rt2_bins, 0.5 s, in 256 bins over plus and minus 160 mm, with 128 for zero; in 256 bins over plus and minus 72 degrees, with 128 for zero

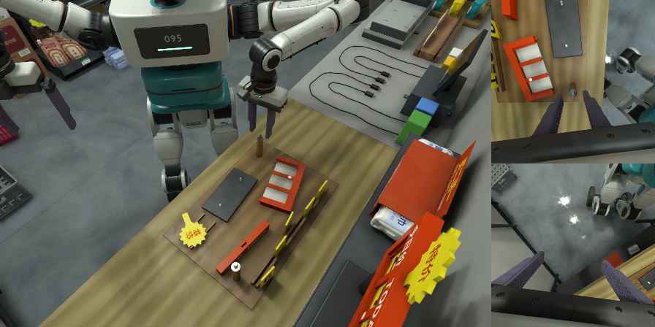R 382 -335 260, 0 0 -100, 0 100 0, 128. L 349 230 132, 0 0 -100, -62 -79 0, 44. Base. Camera 969 95 796, -60 8 -80, 14 99 0

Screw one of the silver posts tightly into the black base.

0 128 128 128 128 128 128 0 128 128 90 128 127 128 167 128 128 128
